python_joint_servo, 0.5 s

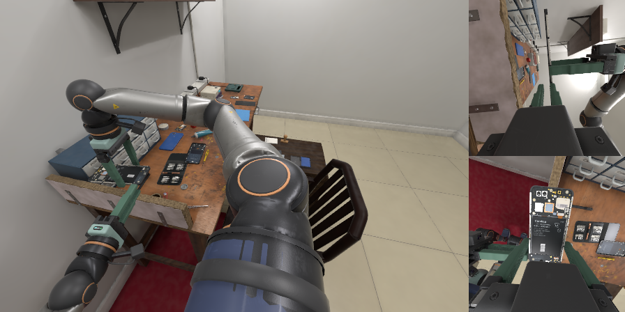R joints 76 63 -62 95 -96 105 -160, 448 -367 210, 1 0 -100, 17 -99 0, 73. L joints 60 -7 -94 70 -115 -10 -94, 404 -323 190, 17 -98 1, -1 1 100, 12. Torso joints 322. Camera 60 -82 591, 18 -74 -65, -97 -24 0
right.servo_j([1.324, 1.100, -1.077, 1.663, -1.669, 1.841, -2.792])
right.gripper.move(0.073)
left.servo_j([1.053, -0.129, -1.639, 1.217, -1.999, -0.180, -1.637])
left.gripper.move(0.012)
torso.move(0.322)

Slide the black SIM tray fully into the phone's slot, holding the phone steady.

right.servo_j([1.325, 1.101, -1.077, 1.664, -1.668, 1.840, -2.791])
right.gripper.move(0.064)
left.servo_j([1.062, -0.152, -1.653, 1.186, -2.000, -0.191, -1.622])
